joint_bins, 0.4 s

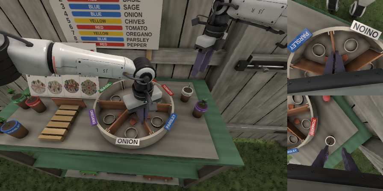R joints 108 34 -110 57 -72 90 -9, 594 -309 200, 0 0 -100, 49 -87 0, 49. L joints 101 5 -110 88 -79 71 -79, 429 -30 75, 1 0 -100, -36 93 0, 5. Torso joints 373. Base. Head -5 46. Camera 150 -7 523, 69 -6 -72, -9 -100 0

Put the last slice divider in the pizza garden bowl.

128 128 128 128 128 128 128 97 128 128 128 128 128 128 128 44 128 128 128 128 128 128
